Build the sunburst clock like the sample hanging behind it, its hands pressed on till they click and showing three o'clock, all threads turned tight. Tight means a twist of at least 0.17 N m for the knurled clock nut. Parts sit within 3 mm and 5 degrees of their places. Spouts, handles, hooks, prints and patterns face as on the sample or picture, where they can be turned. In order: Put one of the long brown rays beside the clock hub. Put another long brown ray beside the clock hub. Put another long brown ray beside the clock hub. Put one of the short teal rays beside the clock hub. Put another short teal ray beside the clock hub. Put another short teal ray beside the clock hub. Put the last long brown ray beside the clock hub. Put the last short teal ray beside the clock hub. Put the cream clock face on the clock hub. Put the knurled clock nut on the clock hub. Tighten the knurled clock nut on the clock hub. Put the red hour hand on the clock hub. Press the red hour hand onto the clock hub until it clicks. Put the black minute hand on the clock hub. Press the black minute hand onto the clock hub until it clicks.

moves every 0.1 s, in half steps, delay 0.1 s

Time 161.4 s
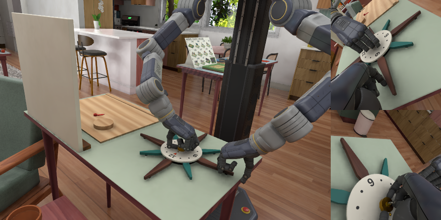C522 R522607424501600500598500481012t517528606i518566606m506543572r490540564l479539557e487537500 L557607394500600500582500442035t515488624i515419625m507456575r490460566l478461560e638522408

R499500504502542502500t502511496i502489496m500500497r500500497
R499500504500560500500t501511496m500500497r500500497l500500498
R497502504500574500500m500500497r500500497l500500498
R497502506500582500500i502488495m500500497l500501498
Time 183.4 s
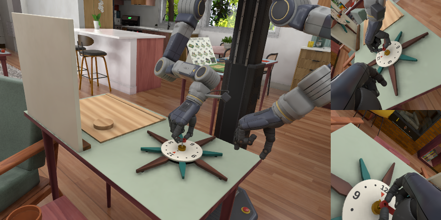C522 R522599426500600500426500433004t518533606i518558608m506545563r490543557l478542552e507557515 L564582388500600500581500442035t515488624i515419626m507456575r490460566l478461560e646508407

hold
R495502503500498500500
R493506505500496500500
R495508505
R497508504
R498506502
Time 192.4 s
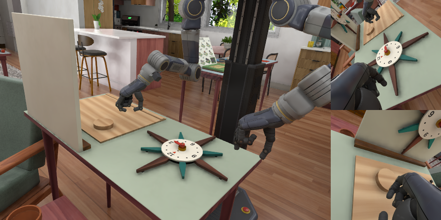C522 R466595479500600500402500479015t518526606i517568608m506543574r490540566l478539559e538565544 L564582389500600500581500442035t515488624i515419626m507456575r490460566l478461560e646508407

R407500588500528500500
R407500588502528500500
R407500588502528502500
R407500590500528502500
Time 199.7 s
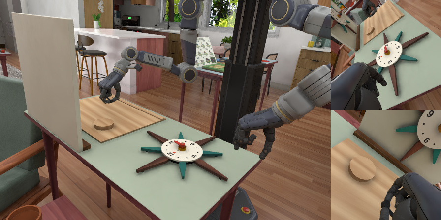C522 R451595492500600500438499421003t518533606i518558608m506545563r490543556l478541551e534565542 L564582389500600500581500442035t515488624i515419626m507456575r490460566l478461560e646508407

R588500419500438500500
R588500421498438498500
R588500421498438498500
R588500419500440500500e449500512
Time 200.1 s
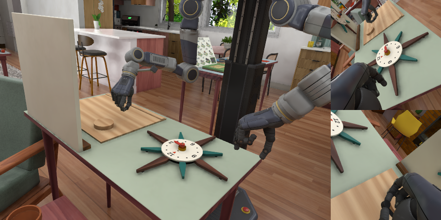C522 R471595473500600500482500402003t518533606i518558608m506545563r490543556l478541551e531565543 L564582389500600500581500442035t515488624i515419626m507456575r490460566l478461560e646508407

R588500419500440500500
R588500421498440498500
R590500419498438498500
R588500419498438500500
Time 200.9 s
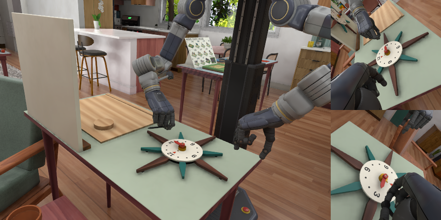C522 R510596437500600501570500429003t518533606i518558608m506545563r490543556l478541551e494555525 L564582389500600500581500442035t515488624i515419626m507456575r490460566l478461560e646508407

R562510441498458500500
R536516465498478498500
R515514484
R505506497
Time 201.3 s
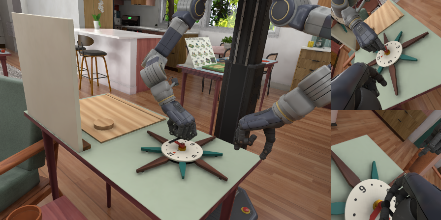C522 R521599426500600501586500449003t518533606i518558608m506545563r490543556l478541551e493550512 L564582388500600500581500442035t515488624i515419626m507456575r490460566l478461560e646508407

R500500502498500500500
hold
hold
Rt501502499
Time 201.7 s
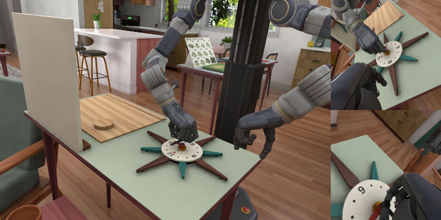C522 R522600425501600500586499449003t518533606i518558608m506545563r490543556l478541551e493550512 L564582388500600500581500442035t515488624i515419626m507456575r490460566l478461560e646508407

hold
R497498504
hold
hold
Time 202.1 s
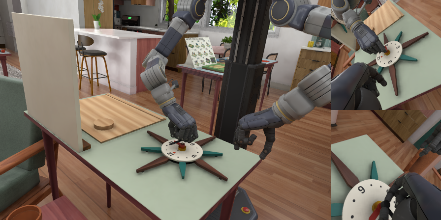C522 R522600425501600500586499449003t519533606i518558608m506545563r490543556l478541551e493550512 L564582389500600500581500442035t515488624i515419626m507456575r490460566l478461560e646508407

hold
R502500500500494500500
R502502498500488500500e493486483
R500502498500490500500
R500502502
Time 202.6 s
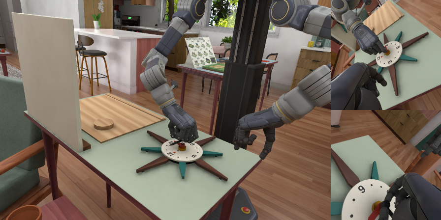C522 R522600424501600500589499454003t519533606i518558608m506545563r490543556l478541551e492548509 L564582389500600500581500442035t515488624i515419626m507456575r490460566l478461560e646508407

R500502502
R499504504
R501504504
R500504502
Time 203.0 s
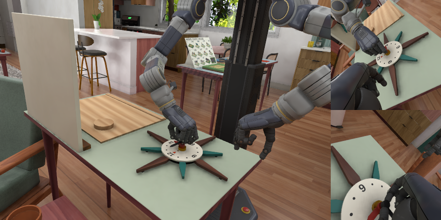C522 R522601424501600500589499455003t519533606i518558608m506545563r490543556l478541551e493548510 L564582389500600500581500442035t515488624i515419626m507456575r490460566l478461560e646508407

R500506502
R500506502
hold
hold
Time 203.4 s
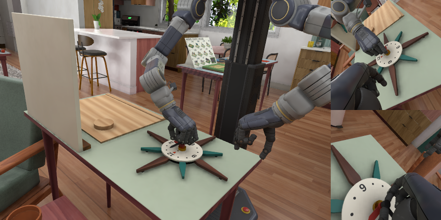C522 R522602424501600500589499455003t519533606i519558607m506545563r490543556l478541551e493548509 L564582389500600500581500442035t515488624i515419626m507456575r490460566l478461560e646508407

R500498502
R500494502
hold
hold
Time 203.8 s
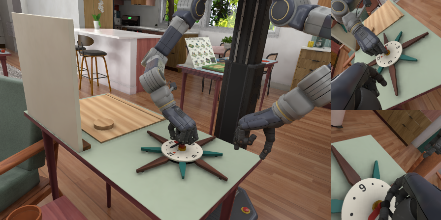C522 R522601424501600500589499455003t519533606i519558607m506545563r490543556l478541551e493548509 L564582388500600500581500442035t515488624i515419626m507456575r490460566l478461560e646508407

R502500502
R502502502
R500504502t499503499
R500504502
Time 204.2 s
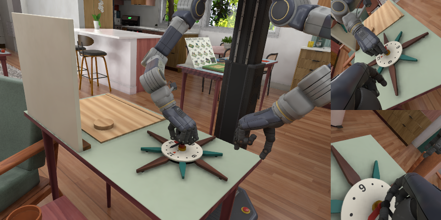C522 R522602424501600500589499455003t519533606i519558607m506545563r490543556l478541551e493548509 L564582389500600500581500442035t515488624i515419626m507456575r490460566l478461560e646508407

R500504502
R500504502
hold
hold
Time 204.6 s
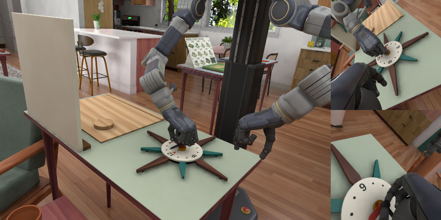C522 R522602424501600500589499455003t518533606i519558607m506545563r490543556l478541551e493548509 L564582389500600500581500442035t515488624i515419626m507456575r490460566l478461560e646508407

R499500504498506500500t500502499i501496498
R499500504498512500500t500501500i500499500
R499500504500510500500t500499500i500501500
Rt500497500i500502500
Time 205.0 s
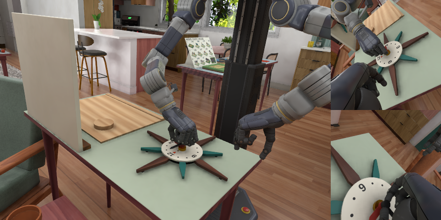C522 R522602424501600500587499450004t518533607i519559607m506545563r490543556l478541551e493549511 L564582388500600500581500442035t515488624i515419626m507456575r490460566l478461560e646508407

Rt500496501i500503499
R500498502t500495501i499504500
R500494502t500498500i499505501m500499505r500498504l500499502
R502488502m500498507l501498505
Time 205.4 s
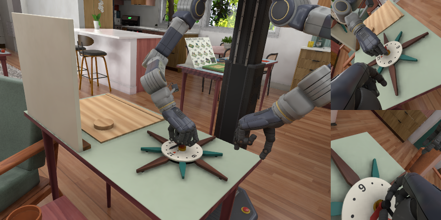C522 R522602424501600500586499449010t518528607i518563607m506545563r490543556l478541551e493549511 L564582388500600500581500442035t515488624i515419626m507456575r490460566l478461560e646508407

R501480506500500502500m500499509r500498507l500499504
R501478508m500500506r500500504
R501486506m500501504r500500504l500500502
R499494504
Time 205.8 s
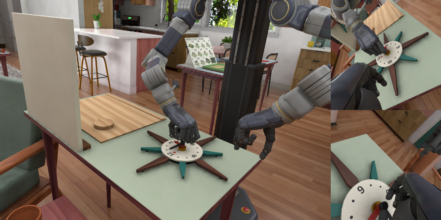C522 R522599425500600500586500449011t518528607i518565608m506543572r490541562l478540556e493549512 L564582389500600500581500442035t515488624i515419626m507456575r490460566l478461560e646508407

Rr500500502l501500502
Rm500500501r500500502l501500502
Rt499505500i500496500r500499502l501499502
Ri500495500
Ri501495500
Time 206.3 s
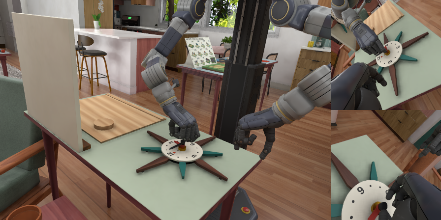C522 R522599425500600500586500449008t517531607i518564608m506543574r490540566l479539559e493549512 L564582388500600500581500442035t515488624i515419626m507456575r490460566l478461560e646508407

Rt500502500i501495500
Ri500495500
Rt500502500i500495500
Rt500503500i500495500
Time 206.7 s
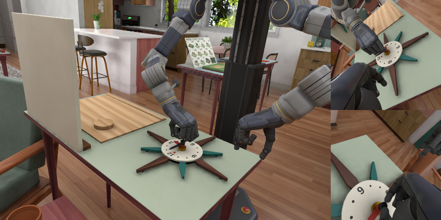C522 R522599425500600500586500449002t517534607i518558608m506543574r490540566l479539559e493549512 L564582388500600500581500442035t515488624i515419626m507456575r490460566l478461560e646508407

Rt500503500i501495500
Rt500503499i500495499
Rt500503499i500497499
Rt500503500
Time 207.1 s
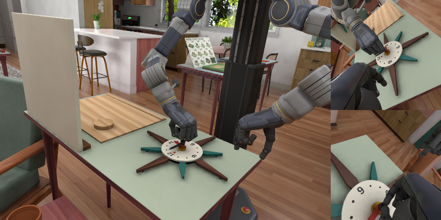C522 R522599425500600500586500449000t517537606i519552608m506543574r490540566l479539559e493549512 L564582389500600500581500442035t515488624i515419626m507456575r490460566l478461560e646508407

Rt500504500i500499500
Rt500504500
Rt501502499i501497499
Rt501502498i501496498m500500498r500500497l500501498
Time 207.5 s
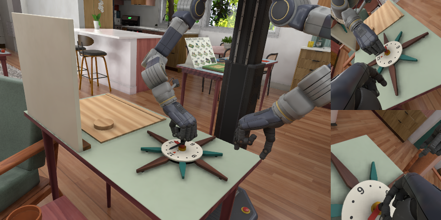C522 R522599425500600500586500449000t517540607i519552609m506543574r490540566l479539559e493549512 L564582388500600500581500442035t515488624i515419626m507456575r490460566l478461560e646508407

Rm500500497
R500500502i500497498m500500497r500500497l501500497
Rm500500497r500500497l501501498
R500502502m500500497r500501498
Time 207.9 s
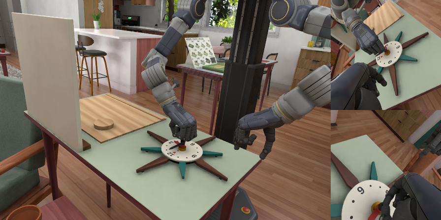C522 R522599425500600500586500449000t518540606i519551608m506544571r490540563l479539556e493549512 L564582388500600500581500442035t515488624i515419626m507456575r490460566l478461560e646508407

R500504502r500501498l500501499
R501506504t500502499i500498499
hold
Rt501506497i501495497
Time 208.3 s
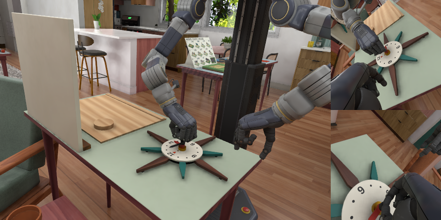C522 R522599425500600500586500449000t517539606i519550607m506544568r490541561l479540555e493549512 L564582389500600500581500442035t515488624i515419626m507456575r490460566l478461560e646508407

Rt502515491i503487491
Rt504523484i505481484m500500498r500501498l500500498
R500504502i505480484m500500497r500501497
R500506502m500500497l500501498
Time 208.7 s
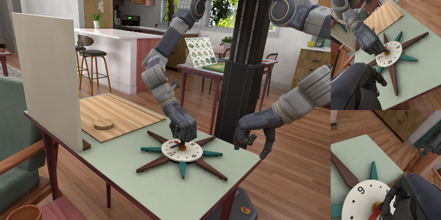C522 R522599425500600500586500449000t517541606i519550607m507544567r490542559l478541554e493549512 L564582389500600500581500442035t515488624i515419626m507456575r490460566l478461560e646508407

R499508504t504523483m500500497r500501497l500501498
R499510504m500501498
Rm500501498l500500498
hold
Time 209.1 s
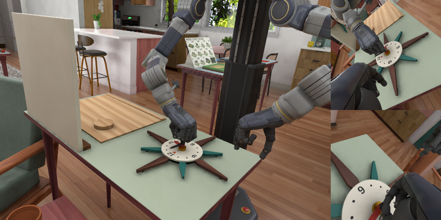C522 R522600425500600500586499449000t517541606i519550607m507545563r490543556l478541551e493549512 L564582389500600500581500442035t515488624i515419626m507456575r490460566l478461560e646508407

hold
R499514504
R499520504
R499526504
R499532504
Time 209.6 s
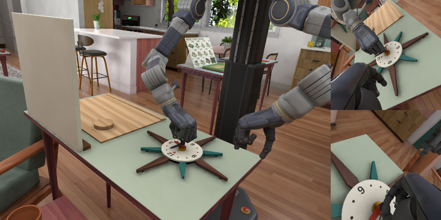C522 R522600425501600499586499449000t517540605i520550607m507545563r490543556l478541551e493549512 L564582389500600500581500442035t515488624i515419626m507456575r490460566l478461560e646508407

R499534504t504523484
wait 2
R499532504
R499520504
R499506504
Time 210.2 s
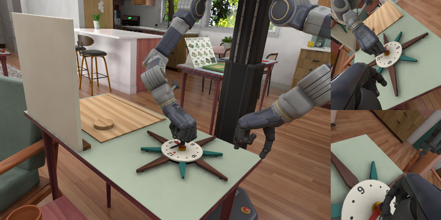C522 R522600425501600499586498449000t518540605i520550606m507545563r490543556l478541551e493549511 L564582389500600500581500441035t515488624i515419626m507456575r490460566l478461560e646508407

R499492504
R499482504
R501482504i505481484
Rt503520486i504482486
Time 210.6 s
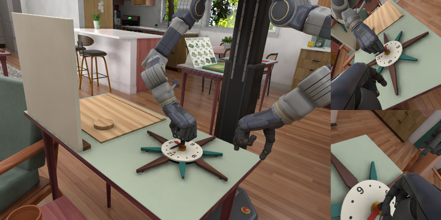C522 R522598424500600500586500449000t517541606i519550607m507545563r490543556l478541551e493549512 L564582388500600500581500442035t515488624i515419626m507456575r490460566l478461560e646508407

Rl501500501
R499500504
Ri504483486m500500501
hold
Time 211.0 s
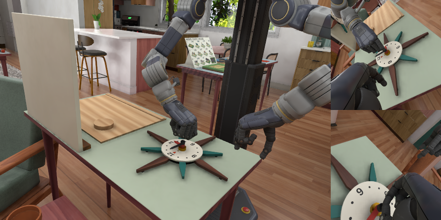C522 R522597425500600500586500449000t517541606i519550608m507545563r490543556l478541551e493549512 L564582388500600500581500442035t515488624i515419626m507456575r490460566l478461560e646508407

Rt503517488i504485488m500501498r500501498l500501499
Rt502513491i503488491l500501498
Rt502509493i502492494r500501498
Rt501505496i501496497m500501497r499501498l500501498
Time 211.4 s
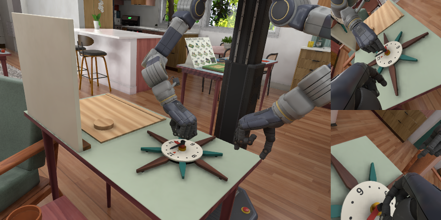C522 R522597425500600500586500449000t517541606i519550607m507546561r490544555l478542550e493549512 L564582389500600500581500442035t515488624i515419626m507456575r490460566l478461560e646508407

Rt501500498i501500499r499501498
R500496502t500499499i500501500m500500499r499501500l500501500
R500482502t500490510i498511511m500498504r500499501l501499503e488492496
R499462506500504500500t496468520i495535520m500498506r500499505l501498506
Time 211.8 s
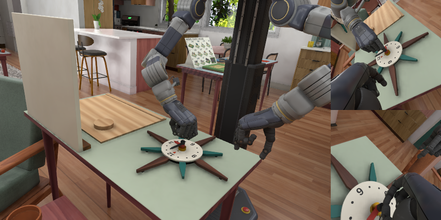C522 R522596425500600500586500449000t517538608i519554610m507546560r490544554l478543549e492549512 L564582388500600500581500442035t515488624i515419626m507456575r490460566l478461560e646508407

R502436525500524500500t500453516i496551514m500498512r500497508l502496510
R504418549500546500500t500460506i499539504m500499507r500498506
R507430582500558500500t500478499i501520497m500500506l500499505
R509450607500562500500t498492498i500506498m500500504r500500502
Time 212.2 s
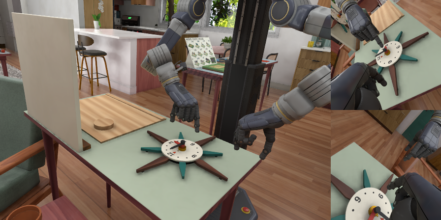C522 R523581435500600500567500426068t516490624i516603625m507543571r490541562l479539559e494555525 L564582388500600500581500442035t515488624i515419626m507456575r490460566l478461560e646508407

R510464605500558500500i500502499r500500502
R507474594502552500500r500500502
R506482578502542500500r500500502l501500500
R505486558502530500500i500503499
